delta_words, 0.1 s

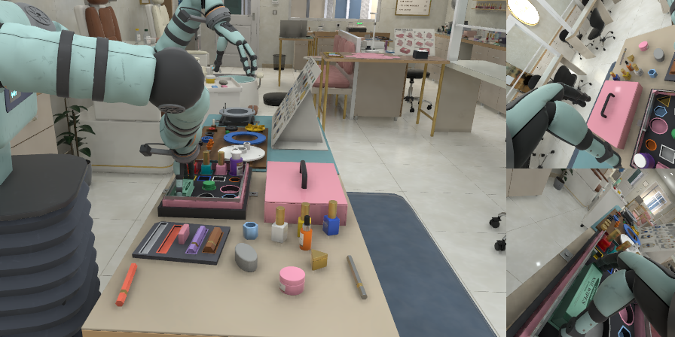R -162 428 1000, -4 100 1, 5 0 100, 81, tips 13 -13 101, 18 95 101, 3 94 105. L -47 157 1101, 0 100 0, -84 0 54, 81, tips 13 10 103, 18 -89 104, 3 -90 105. Base. Camera 466, 1 35 94, 100 -2 0

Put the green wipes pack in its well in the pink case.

R right 0 tipaway 0t500510502i499490503m500495501 L right 0 tipaway 0 B500500500
